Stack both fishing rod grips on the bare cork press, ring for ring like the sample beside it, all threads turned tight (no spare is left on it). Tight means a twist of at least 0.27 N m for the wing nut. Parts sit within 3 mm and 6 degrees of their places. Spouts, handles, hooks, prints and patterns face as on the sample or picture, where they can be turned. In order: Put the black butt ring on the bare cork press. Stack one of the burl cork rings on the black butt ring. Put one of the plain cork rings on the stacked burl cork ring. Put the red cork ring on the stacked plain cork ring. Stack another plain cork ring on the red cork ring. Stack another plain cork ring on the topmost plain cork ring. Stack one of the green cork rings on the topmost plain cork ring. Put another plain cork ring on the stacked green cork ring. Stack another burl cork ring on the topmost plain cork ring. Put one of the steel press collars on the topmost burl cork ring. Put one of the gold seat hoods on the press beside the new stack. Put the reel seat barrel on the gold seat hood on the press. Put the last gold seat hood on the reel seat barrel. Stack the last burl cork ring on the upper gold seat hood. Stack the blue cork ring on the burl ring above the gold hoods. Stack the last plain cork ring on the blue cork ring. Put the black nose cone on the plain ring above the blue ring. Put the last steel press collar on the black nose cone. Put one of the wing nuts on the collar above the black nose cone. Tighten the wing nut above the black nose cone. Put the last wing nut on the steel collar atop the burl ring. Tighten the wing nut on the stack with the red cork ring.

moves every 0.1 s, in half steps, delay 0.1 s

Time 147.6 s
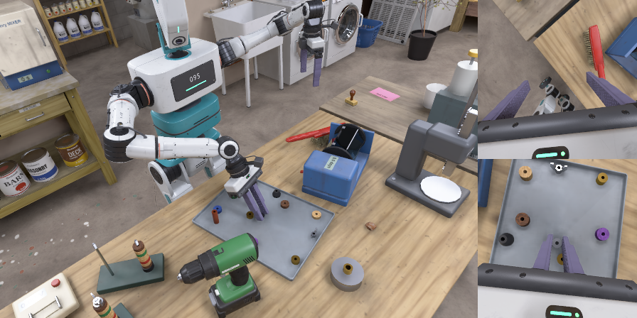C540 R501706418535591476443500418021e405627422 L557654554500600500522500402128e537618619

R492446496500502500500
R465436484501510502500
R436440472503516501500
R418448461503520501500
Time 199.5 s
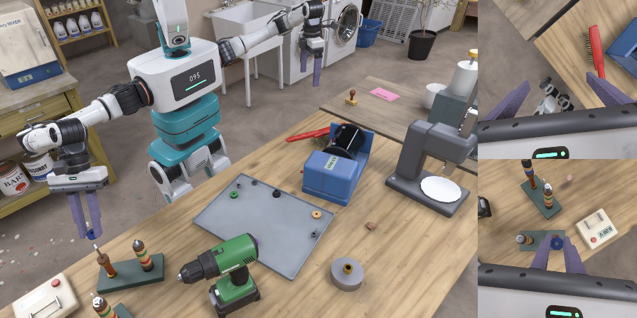C540 R391661369501590457400500497027e335630438 L557654554500600500522500402128e537618620

R499508485
R501510496
R500510500
R500510500
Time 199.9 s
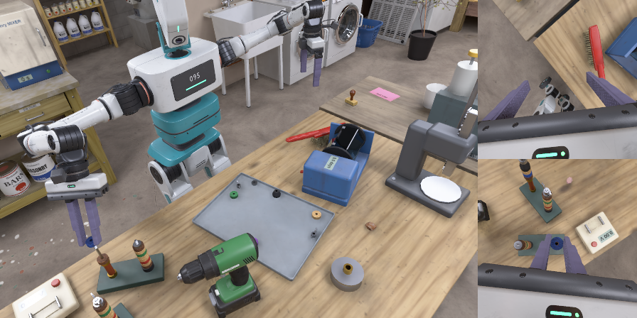C540 R391663366501591457400500497027e335630438 L557654554500600500522500402128e537618620

R500508500
hold
hold
hold
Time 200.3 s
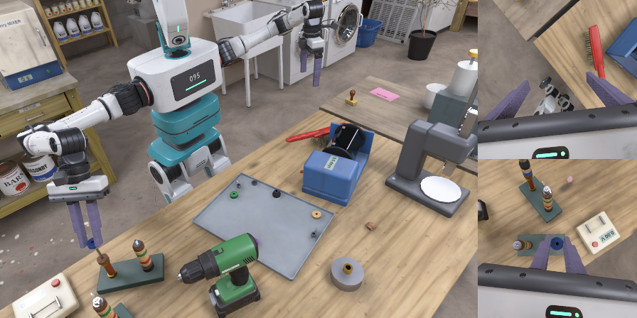C540 R391665366501590457400500497027e335631438 L557654554500600500522500402128e537618620

R500516500
R500534500
R500548500
R500556500
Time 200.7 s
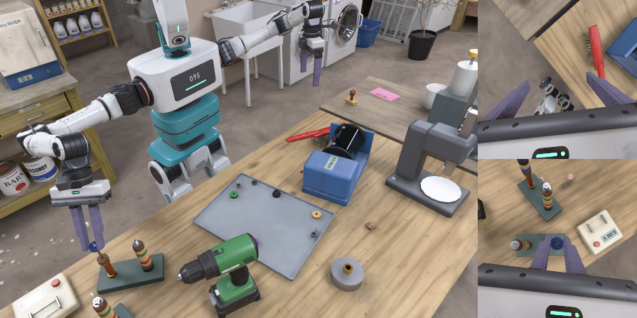C540 R391671366501590457400500497027e333631440 L557654554500600500522500402128e537618620

R500552500
R500538500502500499514
R500518500
hold
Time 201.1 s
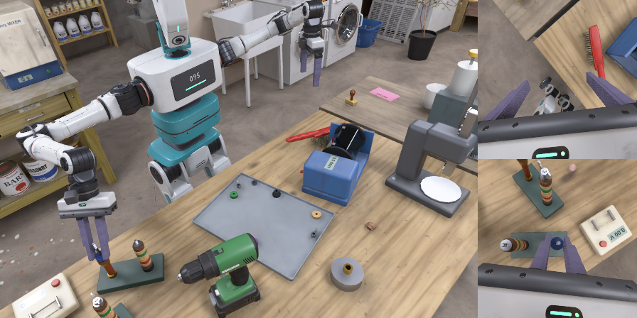C540 R391679366501591458400500497027e332632441 L557654554500600500522500402128e537618620

R502500499
hold
R500500500
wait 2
R500472506
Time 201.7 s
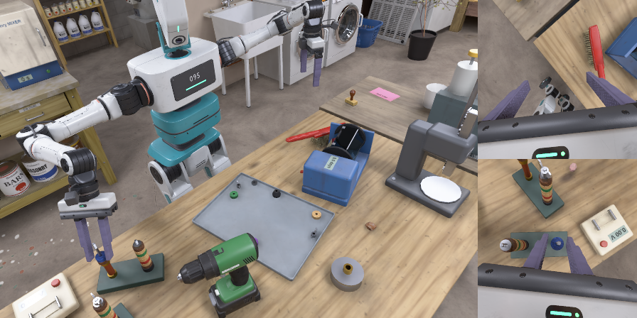C540 R391679366501591458400500497041e332632441 L557654554500600500522500402128e537618620

R502440512
R511418520500498500500
R523412524500494500500
R555438526502488499500
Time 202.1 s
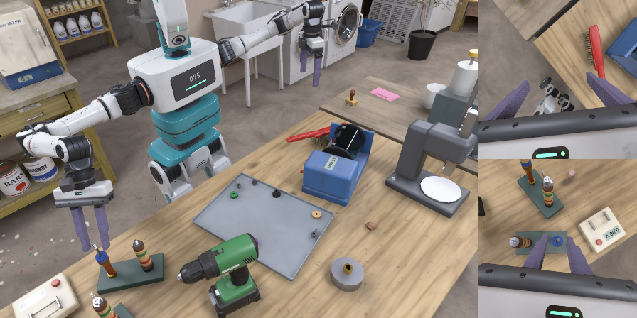C540 R393666370502591458400500495041e335631439 L557654554500600500522500402128e537618620

R588474526502482499500
R605502527502480499500
R608518528502480499500
R606524529502478499500e548488472
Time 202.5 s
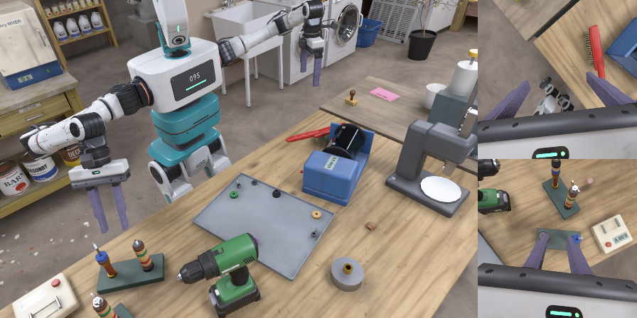C540 R409660375507591459401501484041e342629433 L557654554500600500522500402128e537618620

R606524529501478497500
R606522529501480496500
R607526531499478496500
R606524529499478496500
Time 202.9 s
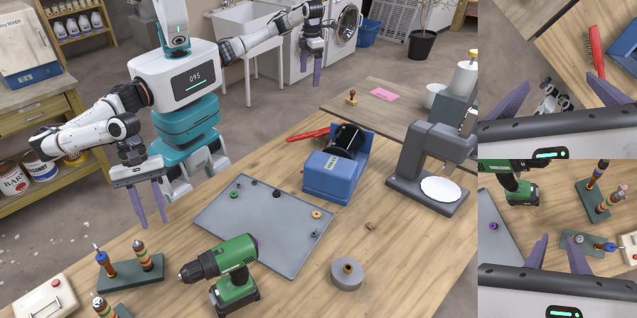C540 R432665382514591462405502469041e353627427 L557654554500600500522500402128e537618620

R606522529499478498500
R606524529499478496500
R606524529499480496495
R604522529499480496500
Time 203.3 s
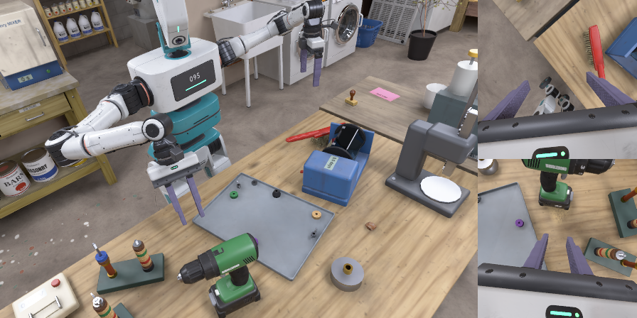C540 R456671389522591464412503453041e368627422 L557654554500600500522500402128e537618620

R604524529497478497500
R606524529496478495500e570502494
R606522529496480495500
R604520529494480496500
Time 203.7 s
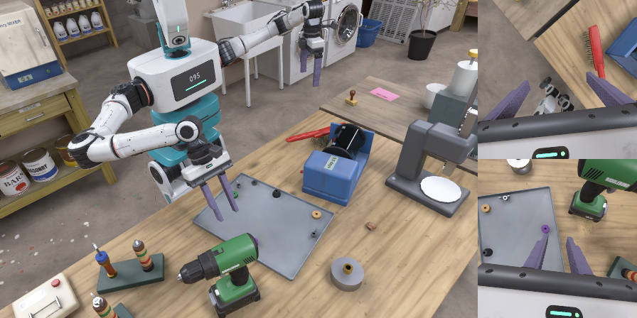C540 R482677397531589467422504438041e389628420 L557654554500600500522500402128e537618620

R604524529494480496500
R606522529494478496500
R606522529494478496500
R607522531494480494500
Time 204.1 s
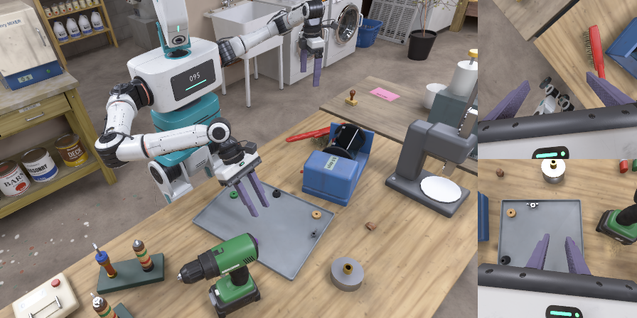C540 R502681403537588469431504428036e403630421 L557654554500600500522500402128e537618620

R604524529494480494500
R604524529494480494500
R603522527492480494500
R603526527492480494500
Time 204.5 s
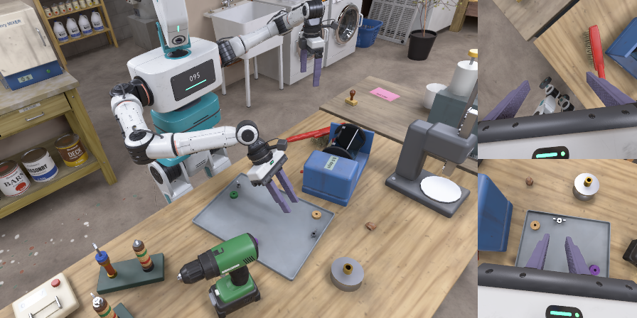C540 R526687410544585472443503418036e421634428 L557654554500600500522500402128e537618620

R597530526492482494500
R562542516494490496500
R525550505497496497500
R506534498
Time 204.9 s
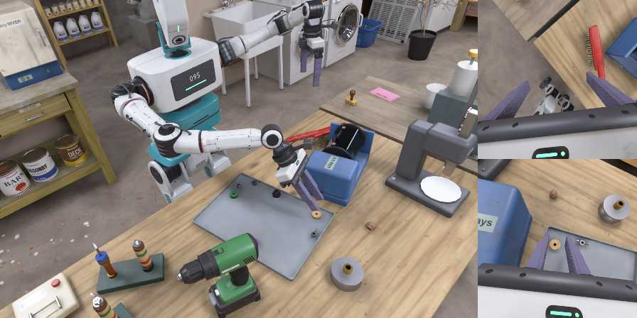C540 R545696416550583474454500411036e436640439 L557654554500600500522500402128e537618620

hold
hold
hold
R497512499
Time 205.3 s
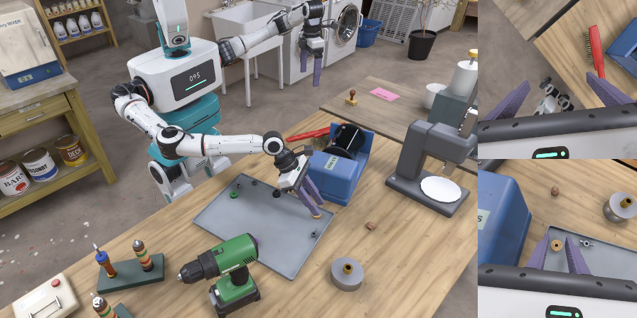C540 R546699416551582474454500411036e436641439 L557654554500600500522500402128e537618620

R497526499
R499534498
R500530500
R500516500
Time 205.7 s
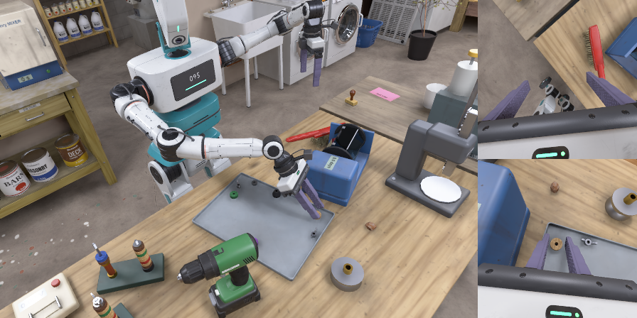C540 R545704416551582474454500411036e436644439 L557654554500600500522500402128e537618620

hold
hold
R500500500500500500488
hold
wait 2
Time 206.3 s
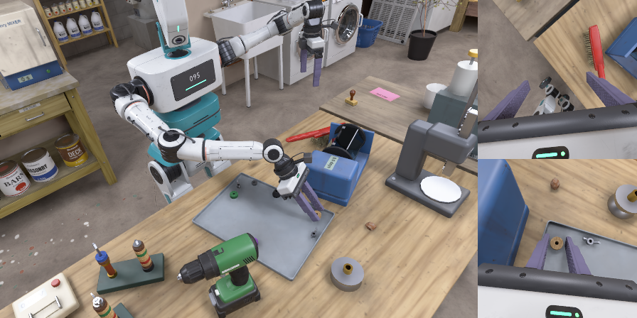C540 R545705416551582474454500411029e436644439 L557654554500600500522500402128e537618620

hold
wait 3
R497472499
R491446497501502502500
R458440486503508503500
